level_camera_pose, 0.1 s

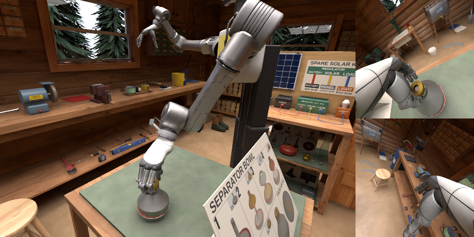R -209 -45 1362, -1 100 0, -99 -1 -12, 104, tips 9 -10 133, 25 112 135, 7 113 135, -11 113 131. L -76 397 492, -1 100 1, 47 0 88, 49, tips 13 -18 134, 25 -83 135, 7 -83 135, -11 -84 131. Base. Camera 525, 1 33 94, 100 -2 0
R448489591499600500401499488104t500500500i500500500m500500500r500500500 L481599373499600501547500588049t500500500i500500500m500500500r500500500 B500500500

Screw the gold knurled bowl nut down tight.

L482600374500600500503500600049i500499500r500501500
